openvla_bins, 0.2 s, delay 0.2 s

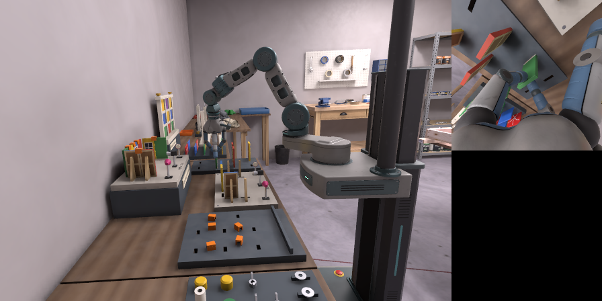R -51 -10 1289, 4 92 39, -100 5 -2, 4, tips 0 -10 159, 124 0 138, 0 13 159, -124 0 138. Base. Camera 402, -5 -97 -24

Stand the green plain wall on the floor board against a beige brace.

128 113 124 130 129 129 0 128 130 127 126 128 130 128 126 126 130 128 130 128 128 128
